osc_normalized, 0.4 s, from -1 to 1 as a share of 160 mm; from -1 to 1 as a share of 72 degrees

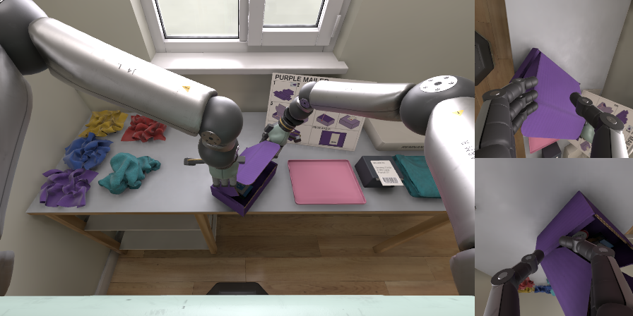R 648 -101 857, -4 46 -89, -100 -9 0, 30, tips 0 -25 145, 23 17 144, 0 23 147, -23 23 147. L 482 33 980, 44 -1 -90, 90 -2 44, 50, tips 0 35 145, 23 -33 147, 0 -33 147, -23 -33 147. Base. Head 0 52. Camera 130 -1 1480, 61 0 -79, 0 -100 0

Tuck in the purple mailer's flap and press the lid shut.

[0.000, 0.474, -0.103, -0.002, -0.003, 0.004, 0.74, 0.000, 0.000, 0.000, 0.000, 0.028, 0.009, 0.000, -0.007, -0.002, 0.000, 0.000, 0.000, -0.002, -0.004, 0.001, 0.000, 0.000, 0.000, 0.21, 0.000, 0.000, 0.000, 0.000, 0.000, 0.000, 0.000, 0.000, 0.000, 0.000, -0.006, 0.004, 0.000, 0.000, -0.001, 0.000, 0.000]
